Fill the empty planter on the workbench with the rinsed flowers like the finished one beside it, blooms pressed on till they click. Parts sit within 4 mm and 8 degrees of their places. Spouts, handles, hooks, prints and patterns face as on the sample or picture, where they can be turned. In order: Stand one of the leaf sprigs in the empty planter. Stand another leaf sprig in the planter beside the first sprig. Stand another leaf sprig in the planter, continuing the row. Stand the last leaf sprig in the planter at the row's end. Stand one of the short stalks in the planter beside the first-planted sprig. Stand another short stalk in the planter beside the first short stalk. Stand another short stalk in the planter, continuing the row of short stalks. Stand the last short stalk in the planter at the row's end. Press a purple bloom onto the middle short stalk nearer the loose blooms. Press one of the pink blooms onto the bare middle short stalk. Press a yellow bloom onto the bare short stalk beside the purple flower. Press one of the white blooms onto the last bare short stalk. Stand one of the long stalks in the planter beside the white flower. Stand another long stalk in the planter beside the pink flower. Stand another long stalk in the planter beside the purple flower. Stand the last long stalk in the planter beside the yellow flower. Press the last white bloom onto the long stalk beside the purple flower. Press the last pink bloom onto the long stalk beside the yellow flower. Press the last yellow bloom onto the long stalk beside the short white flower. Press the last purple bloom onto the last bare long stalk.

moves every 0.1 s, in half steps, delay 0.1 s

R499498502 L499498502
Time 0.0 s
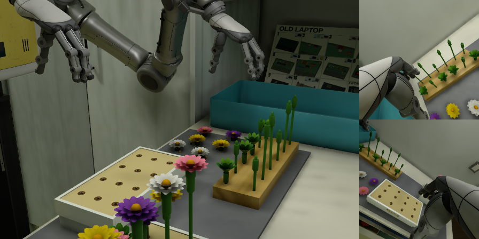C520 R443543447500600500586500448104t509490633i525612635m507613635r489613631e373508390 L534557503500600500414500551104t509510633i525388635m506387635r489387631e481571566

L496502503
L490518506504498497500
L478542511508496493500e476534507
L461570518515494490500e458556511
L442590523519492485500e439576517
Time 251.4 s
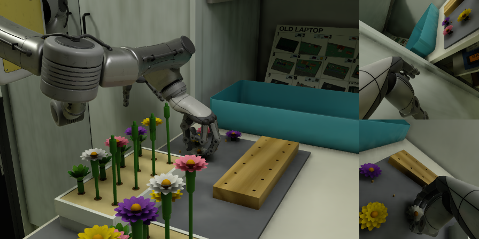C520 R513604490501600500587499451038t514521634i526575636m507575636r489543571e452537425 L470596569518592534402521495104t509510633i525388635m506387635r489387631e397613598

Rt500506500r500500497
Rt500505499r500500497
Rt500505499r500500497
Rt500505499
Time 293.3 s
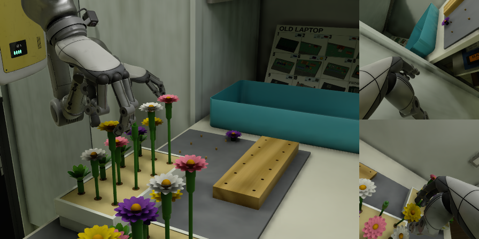C520 R471557410501600500579499439045t513520634i526581636m507581636r489545567e376491382 L470596569518592534402521495104t509510633i525388635m506387635r489387631e397613598

Rr500499503
hold
R501498507
R501498510
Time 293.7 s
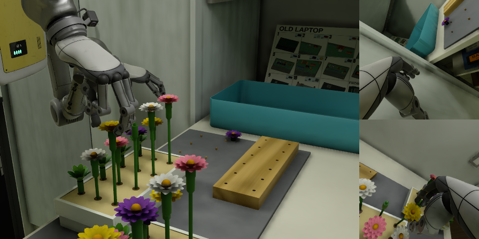C520 R471557410501600500579499439044t514520634i526581636m507581636r489544571e376491382 L470596569518592534402521495104t509510633i525388635m506387635r489387631e397613598

R503498511
R501496510
hold
R498498504
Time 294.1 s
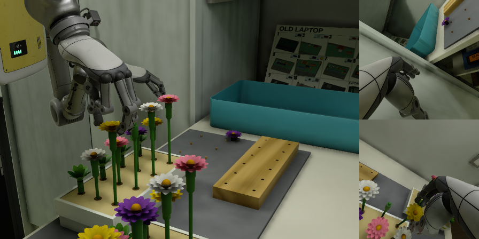C520 R472557412501600500579499439044t514520634i526581636m507581636r489544571e377492382 L470596569518592534402521495104t509510633i525388635m506387635r489387631e397613598

hold
Rt501504500i500495500m500496500
Rt501506500i500494500m500494500
Ri500494500m500494500
Rt500500499i500499500m500494500
Rt500505499i499497499m500498499
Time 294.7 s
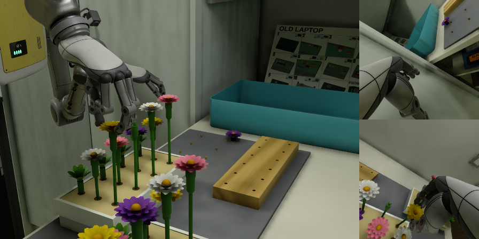C520 R472557412501600500579499439038t514523635i526577636m507576636r489544571e377492382 L470596569518592534402521495104t509510633i525388635m506387635r489387631e397613598

Rt501510498i499496499m500498498r500500497
Rt501511498
Rt501509499m500497499r500500497
Rt501508499i499495499r500500497
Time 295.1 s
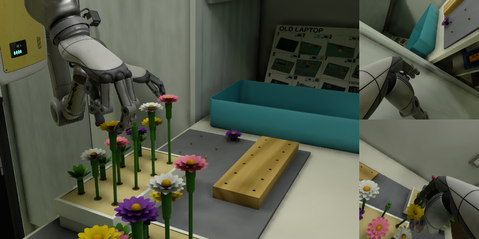C520 R472557412501600500579499439037t514523634i526576636m507576635r489544569e377492382 L470596568518592534402521495104t509510633i525388635m506387635r489387631e397613598

Rt500508499r500500497
Rt500508499r500500497
R497498501t500508499i500495499r500501497
R495496497
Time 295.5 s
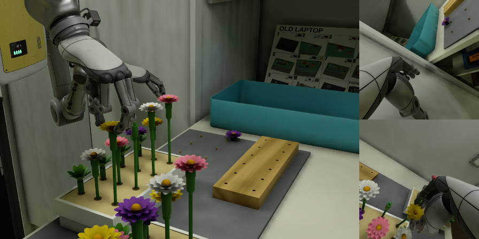C520 R472557412501600500579499439037t514523634i525576636m507576635r489544565e377492382 L470596569518592534402521495104t509510633i525388635m506387635r489387631e397613598

R494496494
R494498494t500508498r500501498
R496498495
R496498498
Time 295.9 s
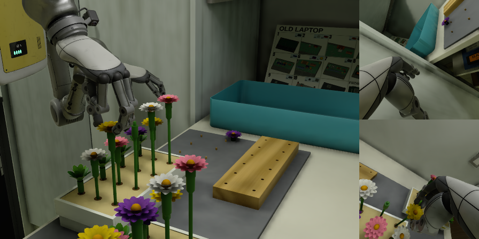C520 R471557411501600500579499439037t514523634i526576636m507576636r489545563e376491382 L470596569518592534402521495104t509510633i525388635m506387635r489387631e397613598

Rt500504500i500498500m500498500
R496498503t500500501i500500501m500501500r500499501
Ri500501500
Rt500499500r500500501
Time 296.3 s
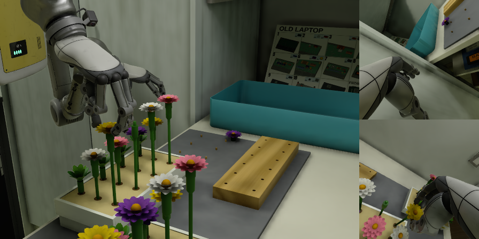C520 R471557410501600500579499439038t514522635i526577636m507577636r489545562e375491382 L470596569518592534402521495104t509510633i525388635m506387635r489387631e397613598

R499498502i500501499m500501499
Rt500499500i500502500m500502500
Rt500497499i500503500m500503500
hold
Rt500500499m500502500r500499504
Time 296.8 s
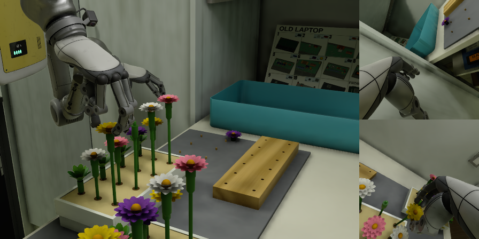C520 R471557410501600500579499439042t514521634i526579636m507579635r489545563e375491382 L470596568518592534402521495104t509510633i525388635m506387635r489387631e397613598

Rt500501500r500499506
Ri499500500r500499506
Rr500499504
Rr500499503
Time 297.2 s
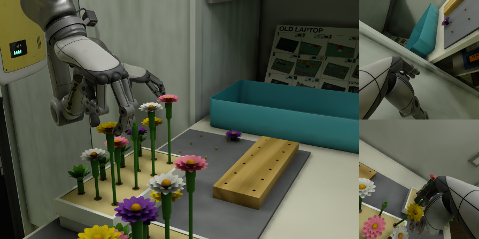C520 R471557410501600500579499439044t514520634i526580636m507581635r489544568e375491382 L470596569518592534402521495104t509510633i525388635m506387635r489387631e397613598

hold
Rr500500501
hold
R498494504
R498490504t499497500i500504500m500503500
R498486504
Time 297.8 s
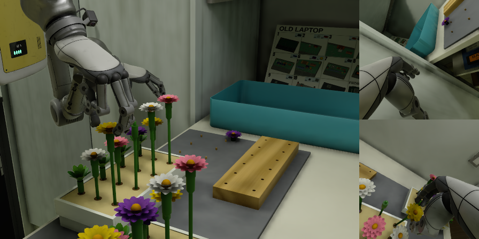C520 R471557410501600500579499439044t514521634i525580636m507581635r489543571e375491382 L470596568518592534402521495104t509510633i525388635m506387635r489387631e397613598

R499482502m500503500
R499476502
R501464507
R506448514
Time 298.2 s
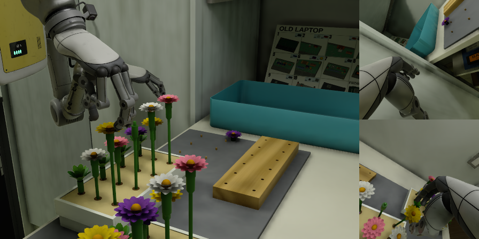C520 R471553410501600500579499439050t513518634i525584636m507584635r489543571e375490382 L470596569518592534402521495104t509510633i525388635m506387635r489387631e397613598

R520446538500498500500t500498500i500502500m500502500
R541464567
R555486591500496500500
R561500598e623522516
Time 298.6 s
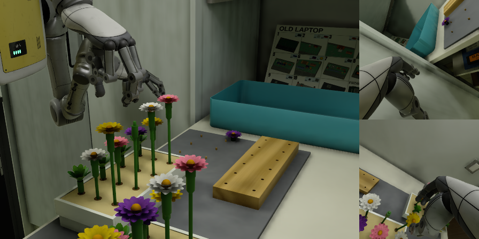C520 R475544417501600500580499440053t513517634i525586636m507586635r489543571e383491383 L470596569518592534402521495104t509510633i525388635m506387635r489387631e397613598

R561508598500496500500e623522525
R558512599500496500500e619520532
R557516597
R557520597498496499500
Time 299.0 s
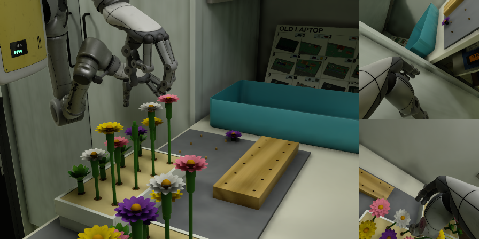C520 R488546437500600500581500442054t513516634i525586636m507586635r489543571e407495387 L470596569518592534402521495104t509510633i525388635m506387635r489387631e397613598

R557524597
R557526597500496500500
R556528594
R554530593501496498500
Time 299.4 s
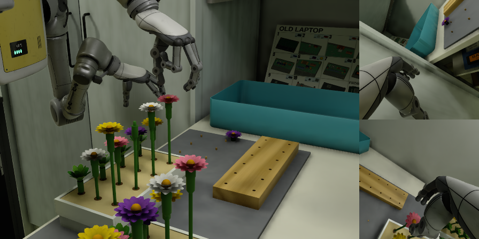C520 R500551456500600500583500444054t513516634i525586636m507586635r489543571e430500399 L470596569518592534402521495104t509510633i525388635m506387635r489387631e396613598

R554532593
R554534593501496498500
R555536591501496498500
R555540588501496498500
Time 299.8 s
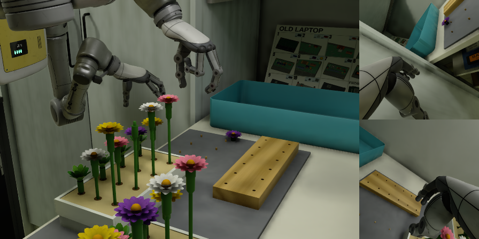C520 R512558475500600500584500446054t513516634i525586636m507586635r489543571e447505414 L470596569518592534402521495104t509510633i525388635m506387635r489387631e396613598

R553542588501496498500
R553546588
R551548587499496497500
R550554584
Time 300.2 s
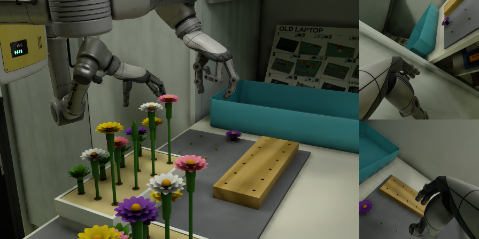C520 R523567494499600500585501448054t513516634i525586636m507586635r489543571e459511431 L470596569518592534402521495104t509510633i525388635m506387635r489387631e396613598

R549560578501496498500
R547568573
R541570563501498498500e519552578
R530570550
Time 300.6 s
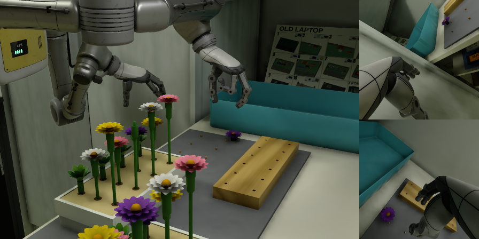C520 R534580511499600500586501449054t513516634i525586636m507586635r489543571e466518450 L470596569518592534402521495104t509510633i525388635m506387635r489387631e396613598

R520560531502498496500
R510548515
R504534505
R500520500
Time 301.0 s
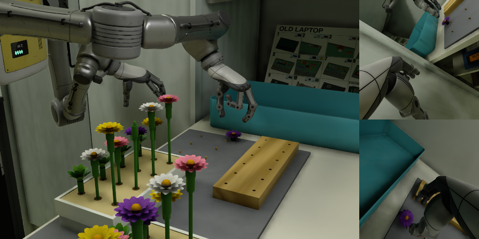C520 R539593519500600500587500450054t513516634i525586636m507586635r489543571e468527460 L470596569518592534402521495104t509510633i525388635m506387635r489387631e397614598

R498508499
hold
hold
hold
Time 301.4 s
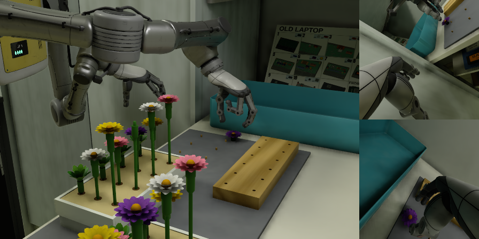C520 R539595519500600500587500450054t513516634i525586636m507586635r489543571e468528460 L470596569518592534402521495104t509510633i525388635m506387635r489387631e397614598

hold
hold
R498498495
hold
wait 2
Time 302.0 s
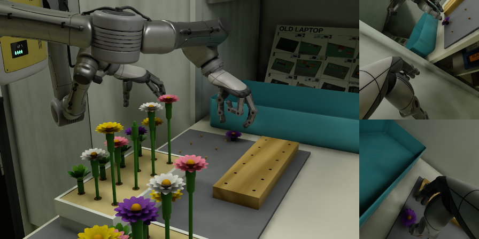C520 R539595518500600500587500450054t513516634i525586636m507586635r489543571e468527460 L470596569518592534402521495104t509510633i525388635m506387635r489387631e397614598

R496510498
R496522498
R496532498
R498532499
R498526499
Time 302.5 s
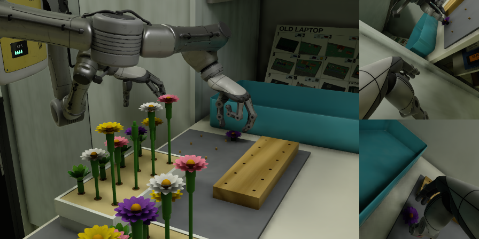C520 R539600518500600500587500450054t513516634i525586636m507586635r489543571e467530460 L470596569518592534402521495104t509510633i525388635m506387635r489387631e397614598

R498518499
R497508501
hold
hold
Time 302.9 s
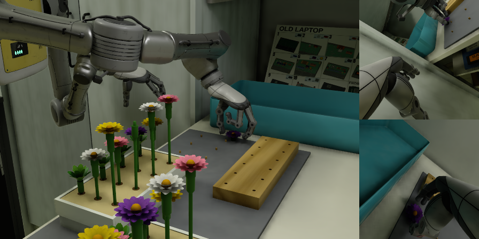C520 R539604518500600500587500450054t513516634i525586636m507586635r489543571e467532461 L470596569518592534402521495104t509510633i525388635m506387635r489387631e397614598

Rt501504500i500496500m500496500
Rt501505500i500495500m500495500
Rt501505500i500495500m500495500
Rt501504500i500494500m500495500
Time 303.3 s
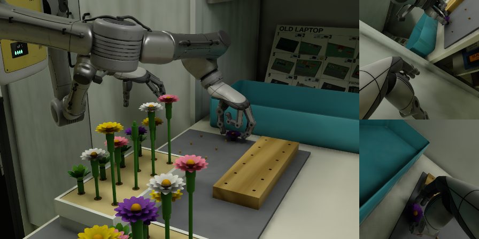C520 R539604518500600500587500450046t514520634i525582636m507582635r489543571e467532461 L470596569518592534402521495104t509510633i525388635m506387635r489387631e397614598

Rt501503500i500494500m500495500
Rt500503500i500494500m500495500
Rt500499500i500499500m500495500
Rm500495500
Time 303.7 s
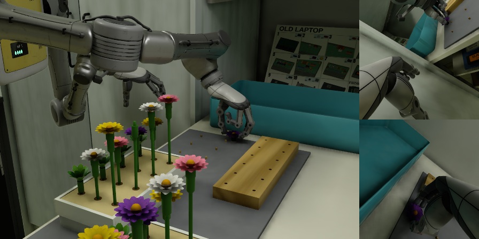C520 R539604518500600500587500450039t514522634i526577636m507576635r489543571e467532461 L470596569518592534402521495104t509510633i525388635m506387635r489387631e397614598

Rm500495500
Rt500503500i500497500m500499500
Rt501507499i500496499m500499499r500501498
Rt501507499m500500499r500500497
Ri500497499m500498499r500500497
